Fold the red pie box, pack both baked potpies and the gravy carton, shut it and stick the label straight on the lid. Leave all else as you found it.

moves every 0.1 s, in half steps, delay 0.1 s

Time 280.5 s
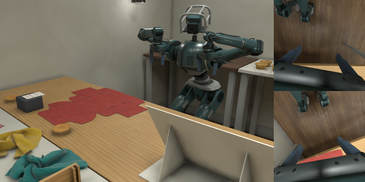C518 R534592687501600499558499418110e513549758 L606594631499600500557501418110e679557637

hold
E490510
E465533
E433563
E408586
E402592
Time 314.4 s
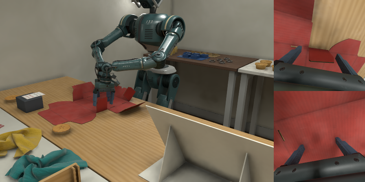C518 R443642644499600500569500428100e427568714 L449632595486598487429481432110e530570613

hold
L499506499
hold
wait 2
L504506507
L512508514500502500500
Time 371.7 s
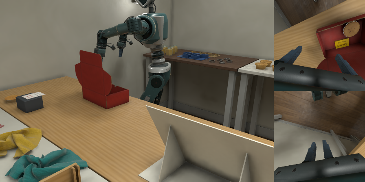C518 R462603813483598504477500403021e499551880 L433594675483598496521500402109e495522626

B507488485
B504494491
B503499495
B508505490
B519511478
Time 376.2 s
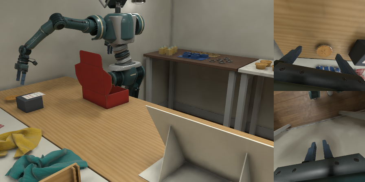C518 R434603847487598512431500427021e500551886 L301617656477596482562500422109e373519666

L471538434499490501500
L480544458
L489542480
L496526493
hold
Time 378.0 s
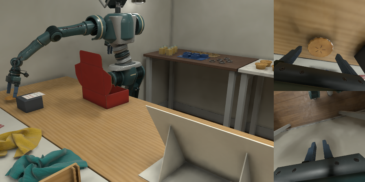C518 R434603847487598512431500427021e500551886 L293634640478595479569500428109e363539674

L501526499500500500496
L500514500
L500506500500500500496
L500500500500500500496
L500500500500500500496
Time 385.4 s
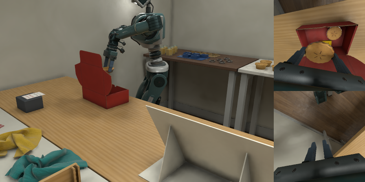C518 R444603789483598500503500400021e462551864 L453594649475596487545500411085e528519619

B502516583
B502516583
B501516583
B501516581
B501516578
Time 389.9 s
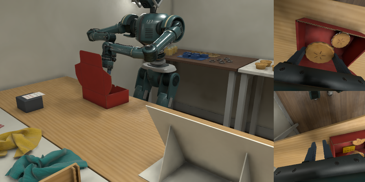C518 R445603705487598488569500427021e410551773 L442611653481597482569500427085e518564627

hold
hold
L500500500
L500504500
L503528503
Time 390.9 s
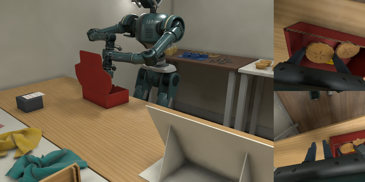C518 R445603705487598488569500427021e410551773 L442629655481597482569500427085e519570631

L500552503
L500536500500500500500
L500520500
L500508500500500500511
hold
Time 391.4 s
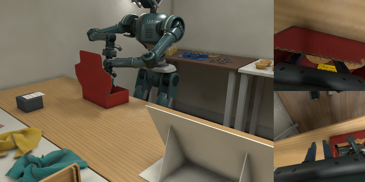C518 R445603705487598488569500427021e410551773 L442639655481596482569500427085e520575634

hold
hold
hold
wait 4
L499498499
hold
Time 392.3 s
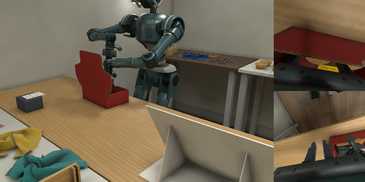C518 R445603705487598488569500427021e410551773 L442639655481597482568500427096e520575634

hold
hold
R487478488496486502509 L500472500
R471454475492472500500 L500440500
R461436466487462499500 L500412500
R455428460486454500500 L501404499500502500500e494458475
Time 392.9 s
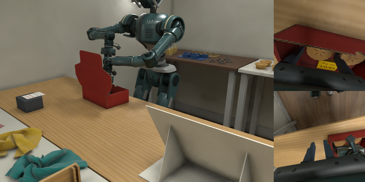C518 R442599702488598484576498434030e409549774 L441633655481596482568500427096e520573632

R455424455484452502500 L507398493500512503500
R458424449483450500500 L514400485502524504500
R463428440483450500500 L526406472502536507500
R466430432484450502500 L537412461500546508460
R471436426484450502500 L544420451499550510460
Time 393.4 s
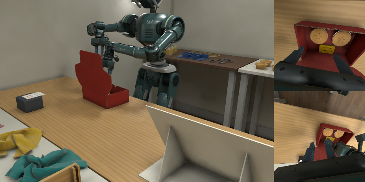C518 R431579690499595467596492473030e408541777 L445607652475596486556503417096e524562622

R474438423484450502500 L545426444500550511460
R477438423484450502500e496482444 L542434435502550510460
R477438423484450502500 L539440427502550510460e587462464
R475438421484452502500 L537448420502550510467
R475440421483452500500 L536452416500550511500
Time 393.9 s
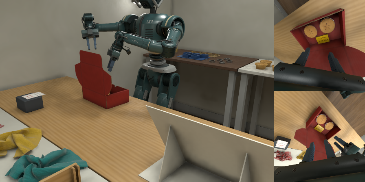C518 R424562670516589458598492519030e407537763 L456588636462592501512506401054e546553609

R470448422483450500500 L534456414500550511500
R461462422484452502500 L533454413499550510500
R457506435484456502500 L534456414500550508500
R463548449486460503500 L533456413500552511500
R485570461490476502500 L526468409500552511500
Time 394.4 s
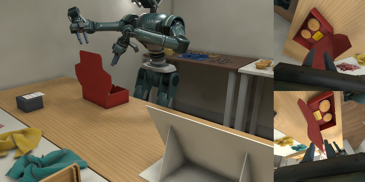C518 R416552650535583457580497560030e411534741 L465575614458588520468506406030e561547606

R509570464 L516484408500550511500
R519560471 L495516415499548510500
R518546478 L477546434499544510500
R511526488 L467570471499528504500
L466574504
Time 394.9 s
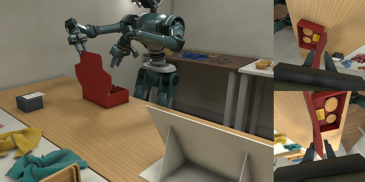C518 R417568641539582458573500568030e414541734 L467575591461584539430501429030e552546607

L472564521
L479548519
L486528512
hold
hold
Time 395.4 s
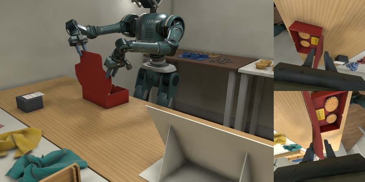C518 R417570641539582458573500568030e414542734 L460589594463584540427500432030e546551609

L501500501
hold
hold
R500500500500500500493 L500500500500500500493
hold
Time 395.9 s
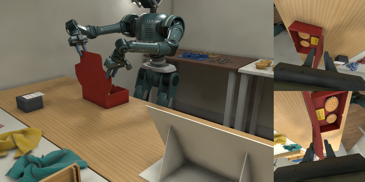C518 R417570641539582458573500568030e414542734 L460589594463584539427500431030e546551609

L500500500500500500493
R500500500500500500493 L500500500500500500493
L500500500500500500493
R500500500500500500494 L500500500500500500494
L500500500500500500496
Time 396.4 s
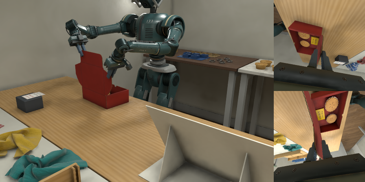C518 R417570641539582458573500568016e414542734 L460589594463584539427500431012e546551609

R500500500500500500497 L500500500500500500497
L500500500500500500497
R500500500500500500497
hold
hold
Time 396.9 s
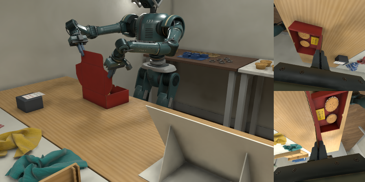C518 R417570641539582458573500568003e414542734 L460589594463584539427500432003e546551609

R501500501497500503500 L500500500500500500497
R506504505484500520500
R513506512467500538504e475518576
R517510516457500548500 L500500500500500500504
R517512516455498548500
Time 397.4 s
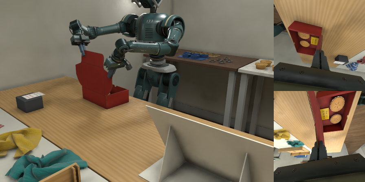C518 R418570642527580447572519567002e411544743 L460589594463584539427499432002e546551609

R515516514455498548500 L500500500
R513520512453498549500
R513522512453500549500
R512524511453500549500
R509526508453498549500 L500500500501500499500
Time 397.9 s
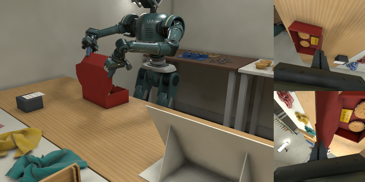C518 R423572646495556418551572547002e410553763 L460589594462584539427499432002e546552609

R506526506455498548500
R506524503456500546500
R504522501456500546500
R503520497455500545500
R501516496453500547500
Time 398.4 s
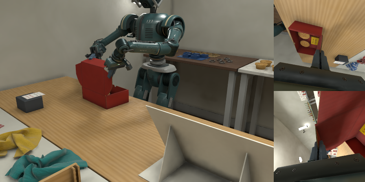C518 R425578647480513403511599510003e422577774 L460589594462584539427499432002e546552609

R500514494455500545500
R497518494459502544504e708626441
R494522497464504538500e682584424
R497508500487504507500e560524474
R503488500516502477500
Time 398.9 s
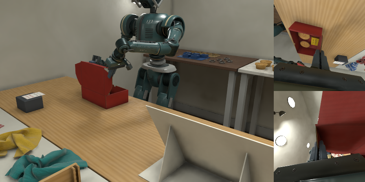C518 R424583647485472405473593476003e462607767 L461589593463584539427499431003e546552609

R506476500534500461500e328412557
R504478501541498454500e311374533
R501482499545496452500e342362504
R499482499545496452500
R497480497544498454504
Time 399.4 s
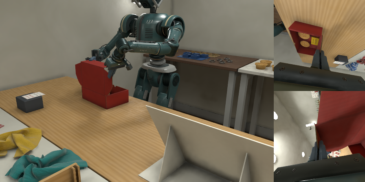C518 R424579647479506402505600505002e427584775 L461589593463584539427500431002e546552609

R494484494541500456517
R496490496529500470500
R499496499512500484500
hold
R500498500500500500510
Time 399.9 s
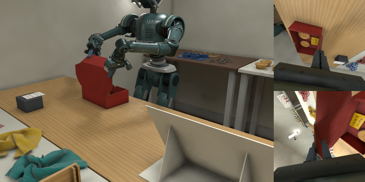C518 R424575647487540409535587533020e413562769 L460589594463584539427500432002e546552609

R490498513
R474496533
R462496549505500494500
R459496552514500485500
R459498544523500475500 L500500500
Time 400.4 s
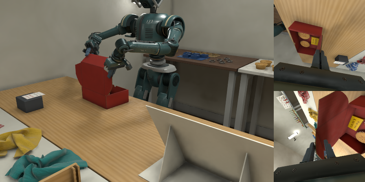C518 R419574653487542410537586535030e412558775 L460589594463584539427500432002e546552609

R457502537536502465500
R454504528543502458500
R454506520545502455500
R452508513544500454500
R452510507543500455500
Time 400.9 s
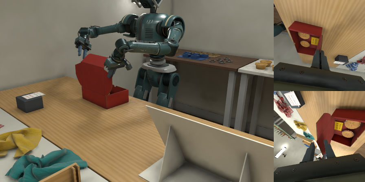C518 R407575662504569428560556557030e409546776 L460589594463584539427500432002e546552609

R458518501544500456500
R466530495544502456500
R484540488536502465500
R504550482521502481500
R516550480510502493500
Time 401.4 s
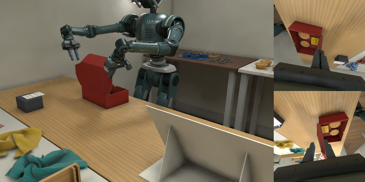C518 R398581662535583457573505569030e409543754 L460589594463584539427500432002e546552609

R517542483504502498493
R510526487
R503512494499500501500
R500502500499500501493
hold
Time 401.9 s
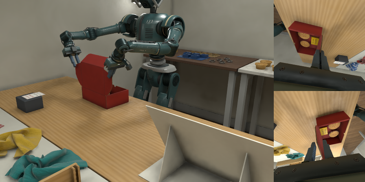C518 R401590658537584461573500568023e410547748 L460589594463584539427500432002e546552609

R500500500500500500494
hold
R500500500500500500497
hold
R501500501500500500497
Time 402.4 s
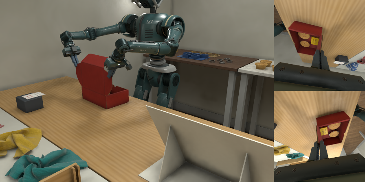C518 R401590658537584460573500568003e410547748 L460589594463584539427500432002e546552609

hold
R500500500
R500500500500500500504
R504500504500512500500 L503500503500488500500e524496495
R512500508500530500500 L510500510500468500500
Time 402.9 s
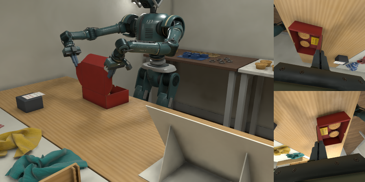C518 R401590658537584460573500568002e410547748 L460589594463584539427500432002e546552609

R520500514499548499500e489498564 L513500518500450500500
R526500513499560499500e491492568 L516500524500440500500
R529502511500564497500 L513500527500436500500
R530502509500566497500 L509500528500434500500
R531502505501566499500 L505500530501432499500
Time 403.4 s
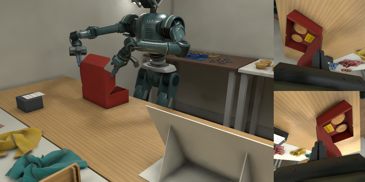C518 R406590661516584448595501531002e408546763 L464589599449584519463499407002e564553608

R531502502503566497500 L502500530503432500500
R532502498501566496500 L498500528501434501500
R531502493500566497500 L495500528501434501500
R531504491500566497500 L491500530501432501500
R529506489499566499500 L488500530500434503500
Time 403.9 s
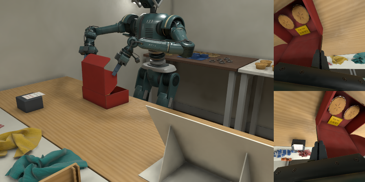C518 R414590661483583448596501471002e408546763 L464589606447584487523499403003e568554608

R531510491496564502500e512514429 L490504531497436506500
R532516492493560504500e515518432 L494510533495440509500
R534524502489548509500 L505518535492452514500
R536532515482532513500 L515526536486470520500
R536544526478516520500 L526538536481484523500
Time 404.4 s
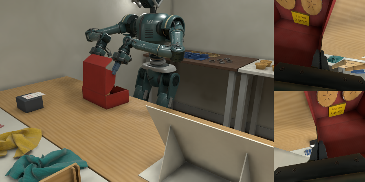C518 R422591659453578459566500425002e411550747 L463591615456578456571500429003e556561610

R535554533475506526500 L535548536474494528500
R533564534472502529500 L536558534471500530500e550544520
R528570532473498532500e520556514 L535564530470504529500e549544524
R521572528475496532500e521554509 L529564525470504526500e540544527
R515568522478496529500e524550506 L522562518472504523500e530540529
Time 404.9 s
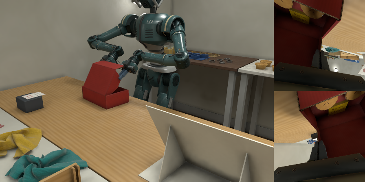C518 R432603667434550445562495422002e415563749 L472602624441551438574505433003e566572616

R509550514485498519500 L513544512479504516500
R503526506 L506522506
hold
hold
R499506501503500500490 L500502500503500497518
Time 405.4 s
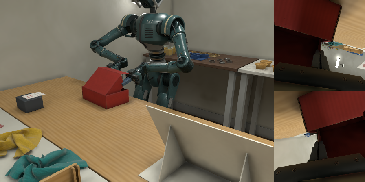C518 R435611670429532438564495424002e419571750 L475611626433532433572505431002e571578620

hold
R499506501
hold
L503496500
L519488515
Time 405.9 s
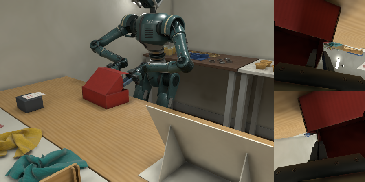C518 R435611670429532437565495424002e419571750 L475611627434533433572505431020e571578620

L539482520499500499500
L553486490498506493500
L555494450500516483500e577424471
L535494434499532469500
L508490439499544458480
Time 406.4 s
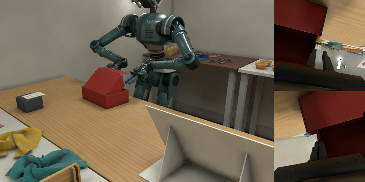C518 R435611670429532437565495424002e419571750 L485608625432537436568500427020e582570617

L482484450499548452500
L464480460500548450500
L454480467502548452500
L455480469500550453500
L454480470500550453500e434436474
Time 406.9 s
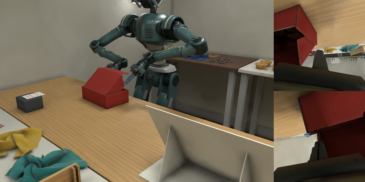C518 R435612670429532437565495424002e419571750 L480604612433565465528479406000e587548610

L451480473499550452500e419440475
L446482487499550452500
L445486506500550450500
L447492524500550450500
L450498535500552450500
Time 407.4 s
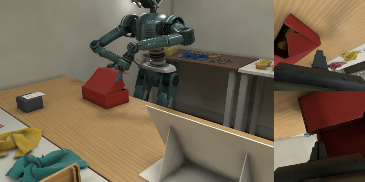C518 R435612670429532437565495424002e419571750 L467599607456589490475477406000e564535605

L452502542500552450500
L452502545499550452500
L446504551499538463500
R497504500503502497518 L441510554498526476500
L450530547498512487500
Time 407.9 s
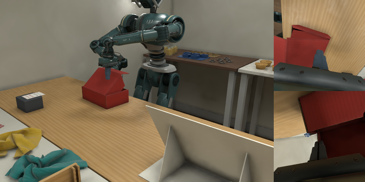C518 R435612670429532437565495424002e419571750 L453599618494600501431497427000e530532612

R501500501 L463548534498504496500e450524532
R515492517 L482554516e478522518
R525482535 L494546506
R500484552507500496500 L500530500
R463492559512500490500e468462566
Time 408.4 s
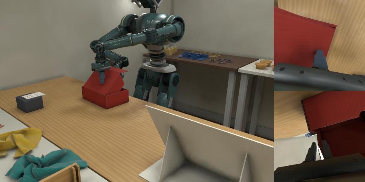C518 R438610674429533438564495423020e419571751 L445609626500600500427500432000e518537620

R449490551525498474500e460434575 L501510499
R461484538539496459520e462422566 L501508499
R481470523544496454500e473428546
R493462513544496454500
R500458506545496452500
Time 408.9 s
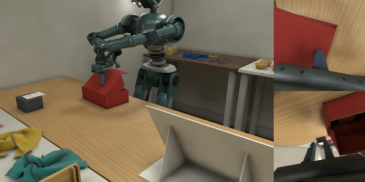C518 R429606685443565449565498424029e411556767 L445610626500600500427500432000e518538620

R503456503545496452500
R511456497547496451500
R520458494548496449500
R543468480537496461500
R571482466521498478500e509490415
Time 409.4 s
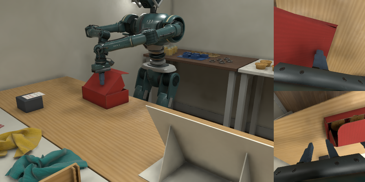C518 R431594685480596482568500427040e408542762 L445610625500600500427500432000e518538620

R589494455e516498408
R595502452e523502406
R589512452e529510412
R579524454e533514418
R560534460
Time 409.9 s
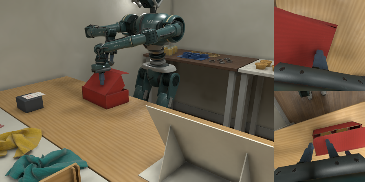C518 R452592674490599490569500427040e412542739 L445610625500600500427500432000e518538620

R537540469500500500500
R519532482
R508514491
hold
hold
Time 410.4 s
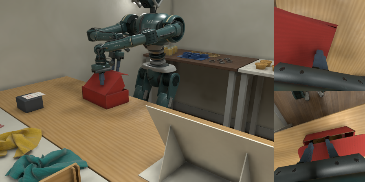C518 R462600667489599491568500427040e418546728 L445610626500600500427500432000e518538620

L501504499
hold
hold
R497502500
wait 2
R499502499
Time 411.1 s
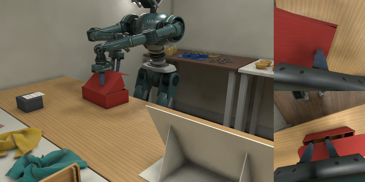C518 R462600667490599490569500427040e418546728 L445610626500600500427500432000e518538620

R493510490499500501500 L498506496
R487520485496502504500 L497508492
R485532483492502509500 L498510493
R484540485489500512500
R483542484488500513500 L501506499
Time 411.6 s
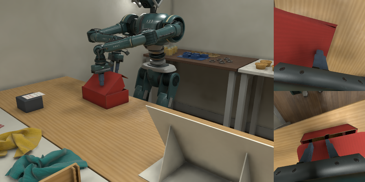C518 R460605665485598487568500427040e418548728 L444611625500600500427500432000e517539620

R480538481488500513500 L501506499
R478536479488500513500 L501506499
R478532479489500512500 L503506500
R480530481492500509500 L504508501
R483526484493500507500 L504508501
